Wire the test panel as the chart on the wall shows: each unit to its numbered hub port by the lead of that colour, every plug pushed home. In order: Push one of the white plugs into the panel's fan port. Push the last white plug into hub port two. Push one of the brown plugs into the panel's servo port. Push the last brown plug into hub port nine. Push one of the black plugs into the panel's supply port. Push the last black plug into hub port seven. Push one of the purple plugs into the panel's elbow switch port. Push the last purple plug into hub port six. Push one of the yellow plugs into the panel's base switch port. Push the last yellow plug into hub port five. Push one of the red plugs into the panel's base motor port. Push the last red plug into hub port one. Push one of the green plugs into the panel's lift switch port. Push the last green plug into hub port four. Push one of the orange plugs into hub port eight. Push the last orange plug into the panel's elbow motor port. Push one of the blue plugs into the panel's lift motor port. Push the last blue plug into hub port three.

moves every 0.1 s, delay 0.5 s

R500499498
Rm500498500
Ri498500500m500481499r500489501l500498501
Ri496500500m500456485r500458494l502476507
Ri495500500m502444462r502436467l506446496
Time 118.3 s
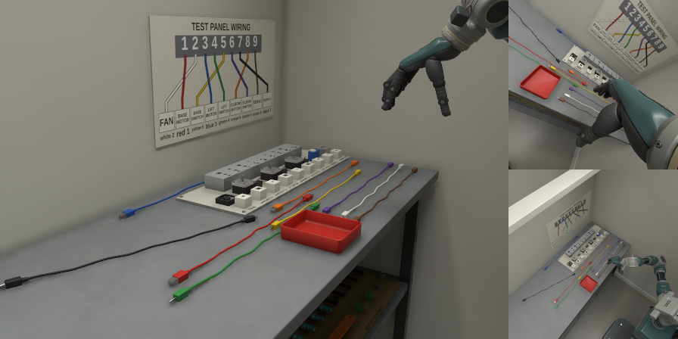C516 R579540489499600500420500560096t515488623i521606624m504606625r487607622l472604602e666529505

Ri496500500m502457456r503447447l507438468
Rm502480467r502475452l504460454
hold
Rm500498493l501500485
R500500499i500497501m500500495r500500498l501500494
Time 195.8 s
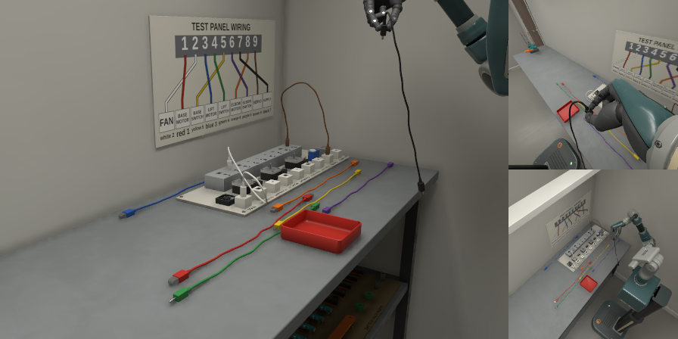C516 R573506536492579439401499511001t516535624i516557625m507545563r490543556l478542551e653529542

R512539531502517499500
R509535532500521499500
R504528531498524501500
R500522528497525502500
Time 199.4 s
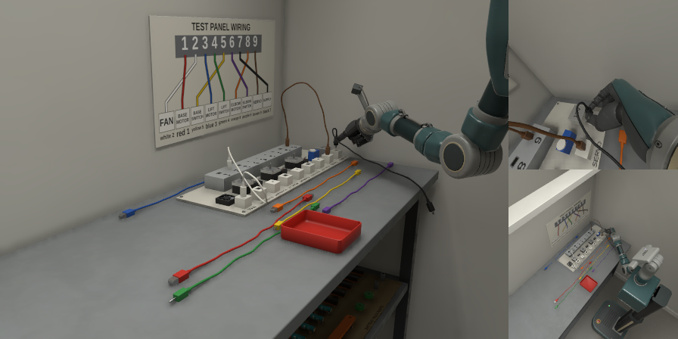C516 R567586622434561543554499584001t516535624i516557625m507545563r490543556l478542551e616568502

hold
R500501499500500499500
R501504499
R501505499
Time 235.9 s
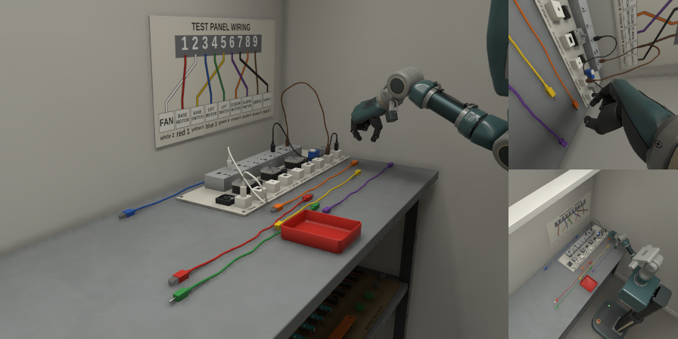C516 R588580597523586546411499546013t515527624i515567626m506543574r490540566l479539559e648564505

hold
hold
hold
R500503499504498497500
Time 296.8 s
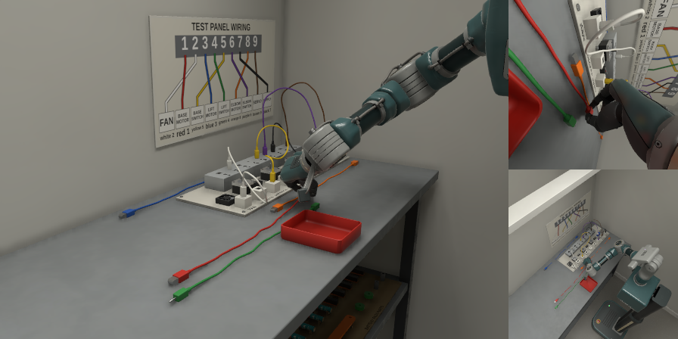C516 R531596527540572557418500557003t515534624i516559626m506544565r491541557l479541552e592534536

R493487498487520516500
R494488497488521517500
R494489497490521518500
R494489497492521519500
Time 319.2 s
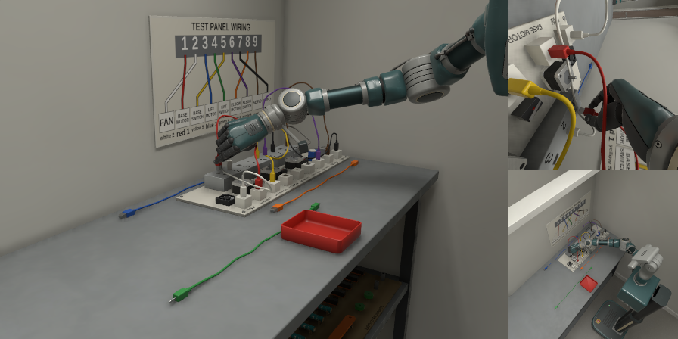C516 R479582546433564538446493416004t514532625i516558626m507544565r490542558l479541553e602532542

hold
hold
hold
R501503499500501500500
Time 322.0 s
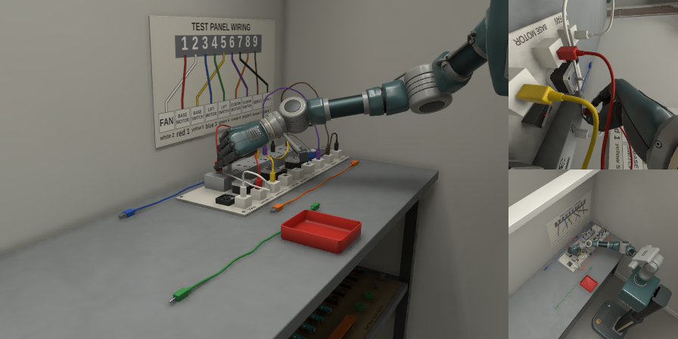C516 R479586546432564535445487418004t512533625i516558627m507545563r490543556l478542551e602537538

R501508500497503501500t506524492i505474489
R500508501497503501500t506523492
R501508501498502500500
R501508501
R500509501
hold
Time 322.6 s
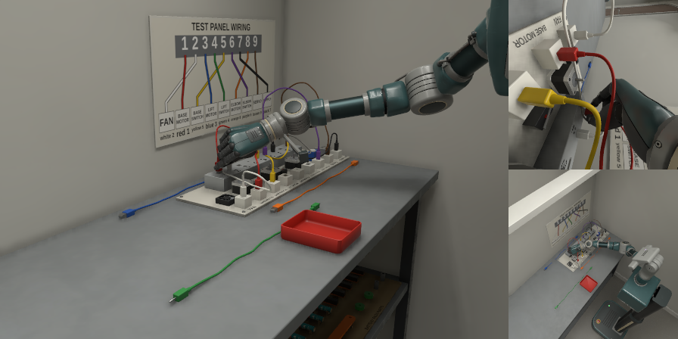C516 R479586546431563535444484419003t511534624i516558627m507545563r490543556l478542551e602539537

hold
hold
R500504501t508520493i505476490m500500501
R500501501t507510497i502488495m500498503r500499502l501498502
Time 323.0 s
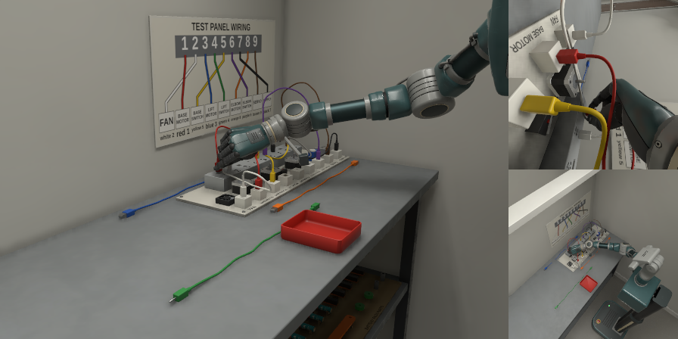C516 R479587546431563535442481421002t509535624i516558627m507545563r490543556l478542551e603540536

R500498501t506497500i500504498m500500506r500498506l501498506
R500496501t505491501i499510499m500499506r500496507
Rt505490501i500510499m500500505r500499507l500499504
Rt503490500i499509499
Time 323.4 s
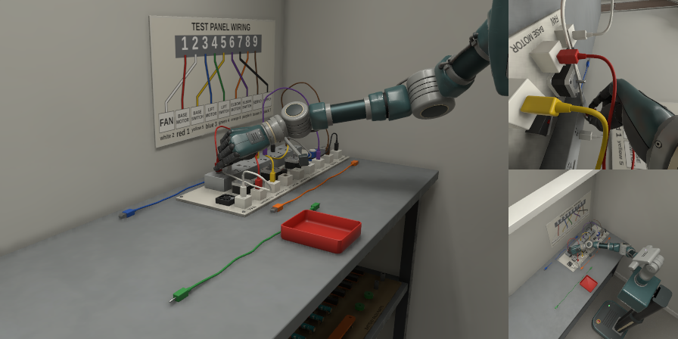C516 R479587546431563535442481421002t509535624i515558627m507545563r490543556l478542551e603540536

Ri500503500m499500502r500501503l500500502
Rt502495500i499500500m499500502l500500502
Ri500498500m500500502
Ri500498500m500500502
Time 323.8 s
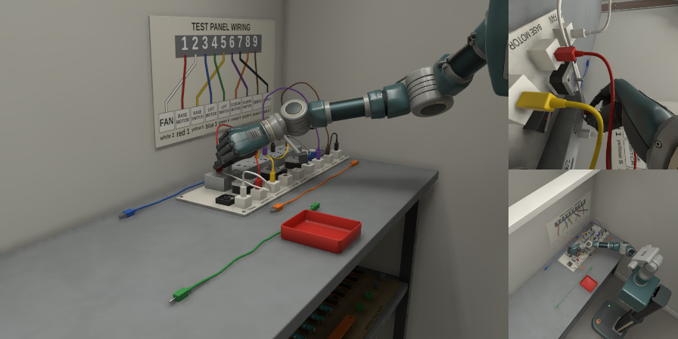C516 R479586547432564535442482421011t514529624i515566626m507544569r490539563l479540557e603538537

Rt501499500m500500502l501500501
R501500499t501500500m500500502
Rt501501500
hold
Rt500501501
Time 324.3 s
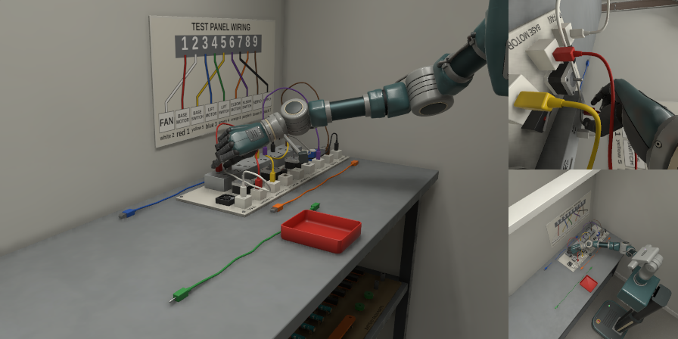C516 R479586547432564535442482421019t516522624i515569625m506543573r490540566l478539559e603538537

hold
R500499498499500497500t500501501
R499498498498499491500
R497496500496498484500t501501500
R496496501493497480500
R496496500492496479500
R497496500494496480500
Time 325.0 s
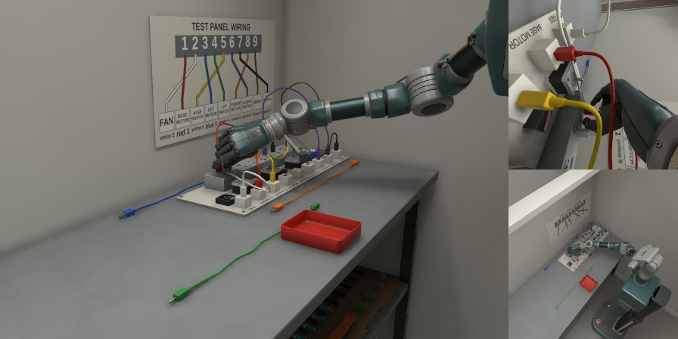C516 R479586547432565535442482421017t515524625i515568625m506543574r490540566l479539559e603538538

R498496500496497483500t501500499
R499496500499497487500
R500497499500497492500t500499499
hold
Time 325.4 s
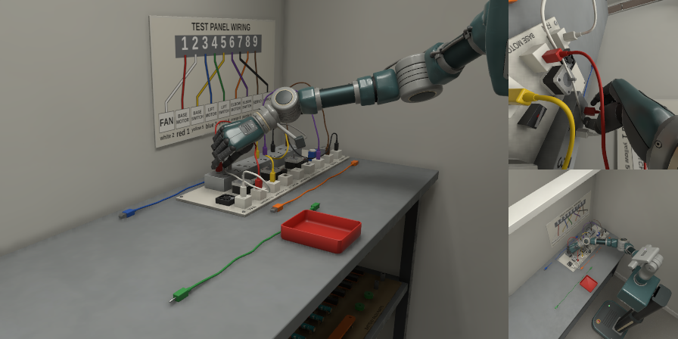C516 R478586547449582527441490420015t515526625i515568625m506543574r490540566l479539559e591528540

hold
Rt499499501
hold
hold
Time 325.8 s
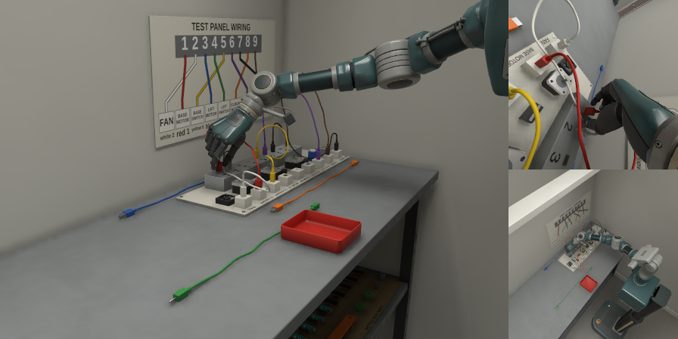C516 R478585547468592521444499417014t516526624i515568625m506543574r490540566l479539559e580522536

R500500498t499503500i500495500
Rt499505500
Rt500505500i500495500
R501500499t500505500i500495500
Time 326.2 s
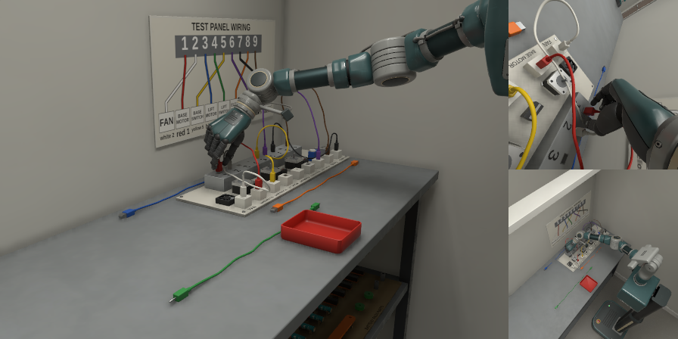C516 R478585547469593520445500416015t516525624i515568625m506543574r490540566l479539559e580522536

Rt500504500i500495500
Rt500504500i501495500
Rt500504500i500500499
Rt500502499i500496499
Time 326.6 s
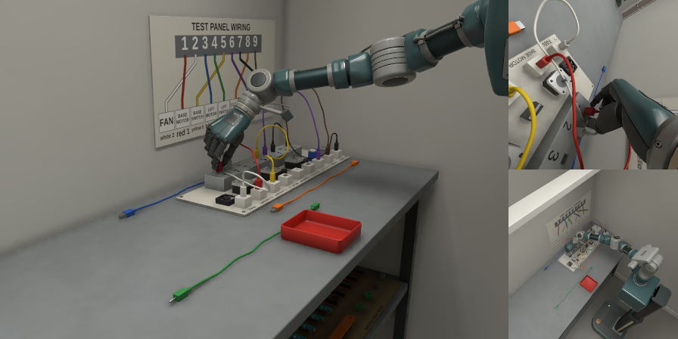C516 R478585547468593520445500416009t515529624i515564625m506543574r490540566l479539559e580522536

Rt500507498i501491498m500500499r500500499l500500499
Rt501511496i502486496m500500497r500500497l500500497
Rt501513496i502484495
Rm500500497r500500497
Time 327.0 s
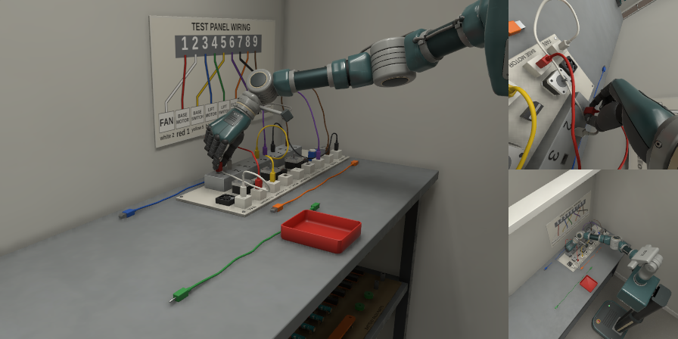C516 R478585547468593520445500416004t515533625i515562626m506543574r490540566l479539559e580522536

Rm500500497r500500497l501501498
Rm500500497l501501498
Rm500500497r500500497l501501498
Rm500500497r500500497l500500498
hold
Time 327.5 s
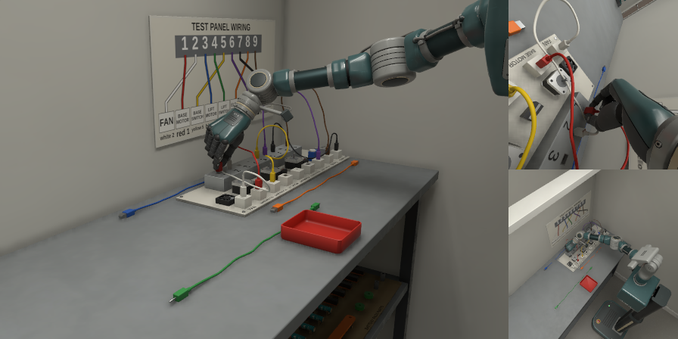C516 R478585547468593520445499416003t515534624i515560626m507543572r490540563l479540557e580522536

Rm500500497r500501497l500500498
hold
Rm500500497l500501498
hold
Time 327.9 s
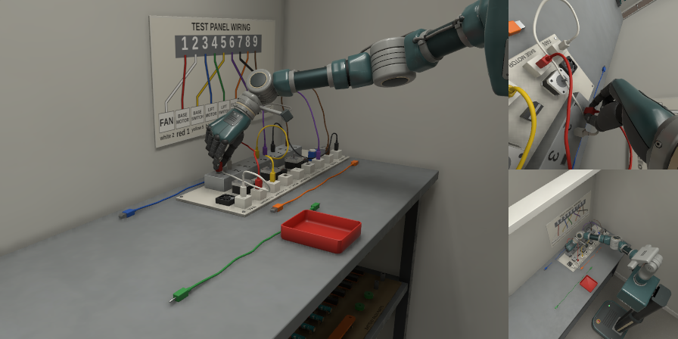C516 R478585547468593520445499416003t515534624i516560626m507544568r490540560l479541555e580522536

Rm500501498r499501499
R501501498
R501502498
R501503499
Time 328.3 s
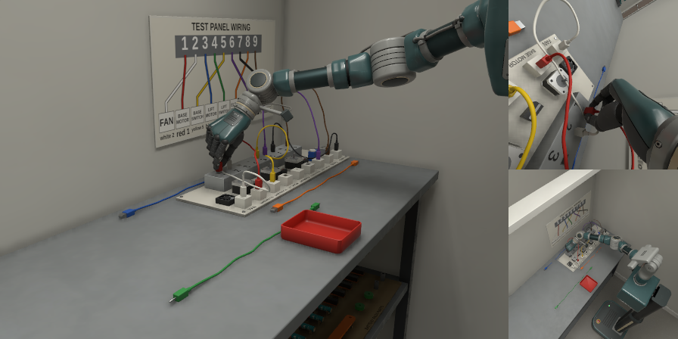C516 R478585547468593520445499416003t515534624i516560626m507544565r491541557l479541552e580522536

hold
hold
hold
R501504498t502518494i503481493r500501499
R501507498500501500500t502520493i504479492
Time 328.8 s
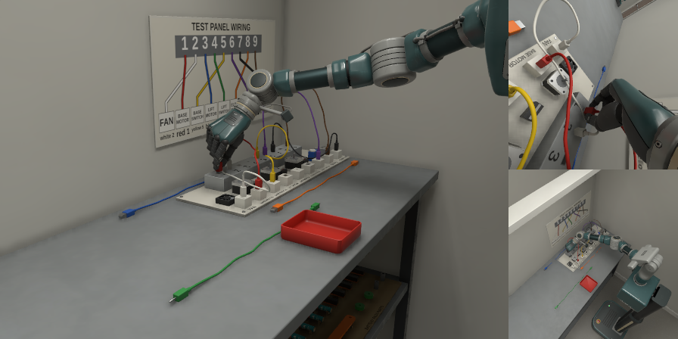C516 R478585547468593520445499416003t515534624i516560626m507545563r490542556l478541551e580522536

R501508499500502500500i504478491
R501509499500502500500
R502510499
R502510499500501499500
Rt503520493
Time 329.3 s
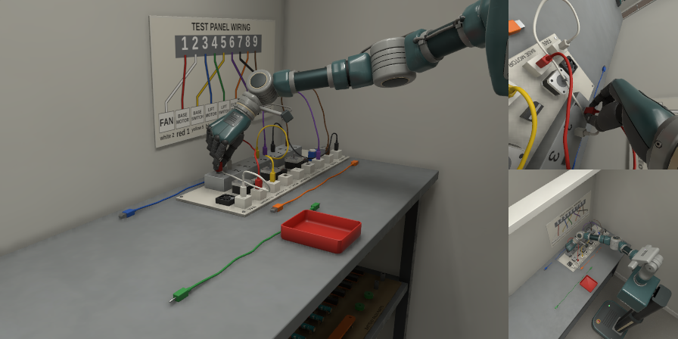C516 R478586547468593520444499417003t514534624i516559626m507545563r490543556l478541551e580522535

hold
R501509500
hold
R502509499
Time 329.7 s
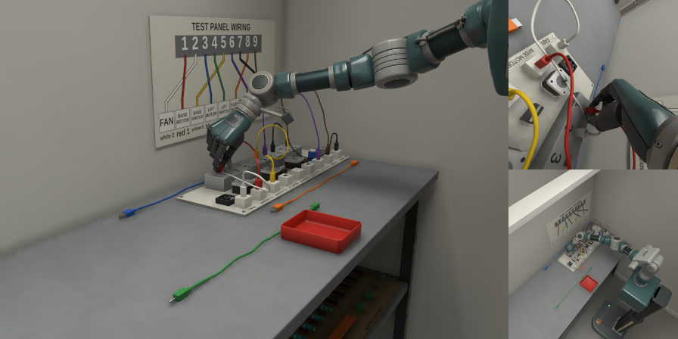C516 R478586547468592521442498418003t514534624i516559626m507545563r490543556l478541551e580523535

hold
hold
R502509499500500500500
R503510499500499501500
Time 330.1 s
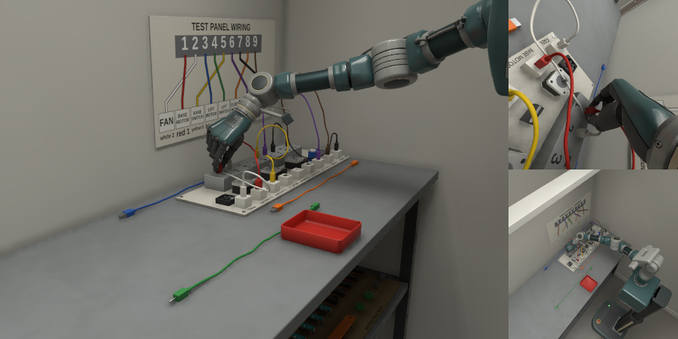C516 R478586547468592521442498418003t514535624i516559626m507545563r490543556l478541551e580523535

R503510500499499501500
R503510501496500499500
R501510501496500496500
R500510500501500493500
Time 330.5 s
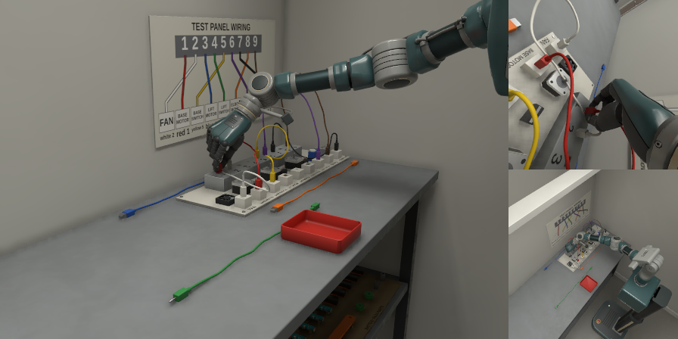C516 R478586547467592521442498418003t514535624i516559626m507545563r490543556l478541551e580523535

R500510498505500494500
R502510497507500498500
R504511498505500503500
R505510499501499506500
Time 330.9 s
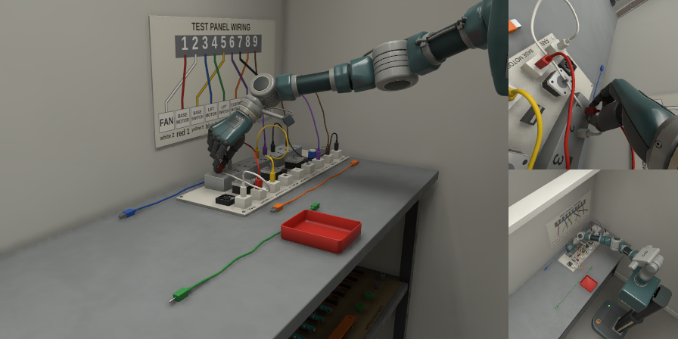C516 R478587547467593517443494418002t513535624i516560626m507545563r490543556l478541551e579524534

R505510500498499504500
R502510500497500498500
R501510500498500495500
hold
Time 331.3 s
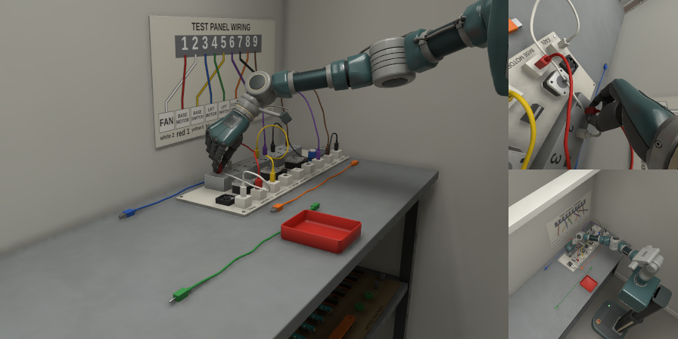C516 R478587547469592524442501418002t513535624i516559626m507545563r490543556l478541551e580523536

hold
hold
R502504500
R502500500t504516494i503482493m500500501r500500501l500500501
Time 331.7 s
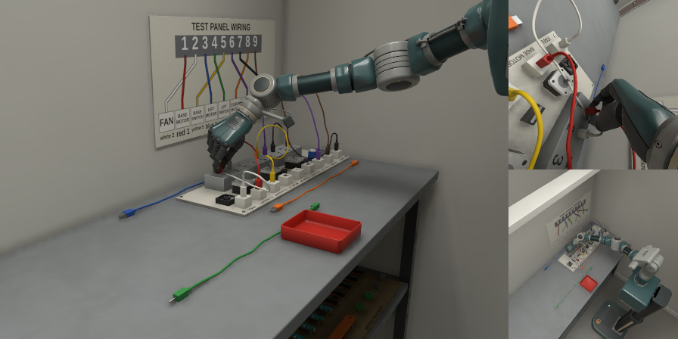C516 R478587547467592520443498418002t513535624i516560626m507545563r490543556l478541551e580524535

R502498499t502505498i501494497m500498504r500500503
R502496499t502495500i500504499m500497507r500498508l500499505
Rt501492501i499507500m499499506r500498506l501498507
Rt501491501i500507500m499500504r500499504
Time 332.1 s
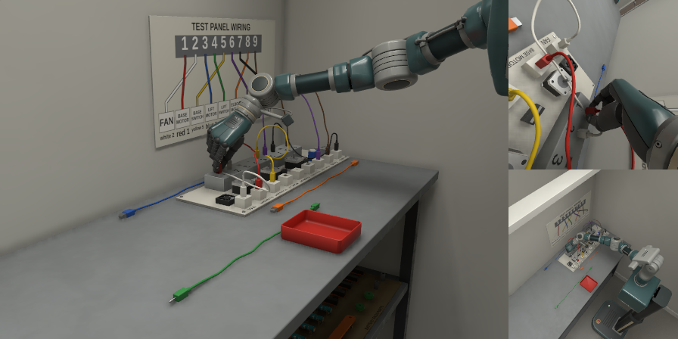C516 R478587547468592520443498418002t513535624i516560626m507545563r490543556l478541551e580524535

Rm500500503r500500503
Ri500501500m500500502l500500502
Rt499497500m500500502r500500502
Rm500500502r500500502
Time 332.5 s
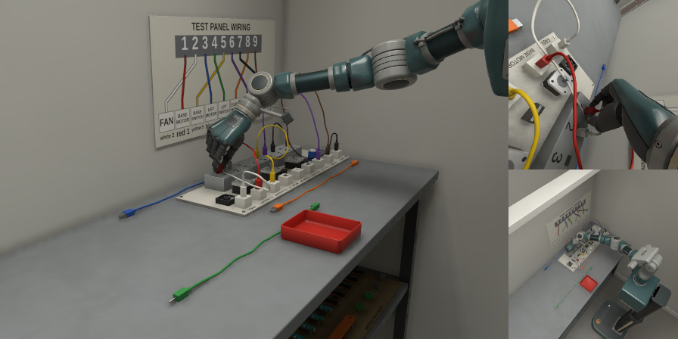C516 R478586547468593520443499418006t515532624i515564625m507542569r490541562l478540556e581523536

Rm500501502r500499502
Rt500499500
Rt499500500m500501501
hold
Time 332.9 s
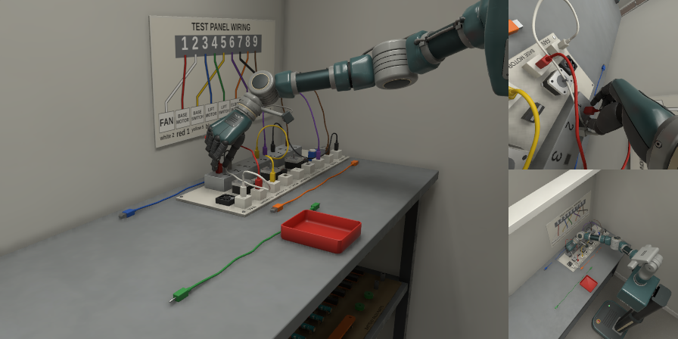C516 R478586547468593520443499418014t516526624i515568625m506543572r490541565l479539559e581523536

Rt499501500
R502497498t499500500
R504487496t500504499i500496499r500500499l500500499
R508476493t501500500i499500500l500499500
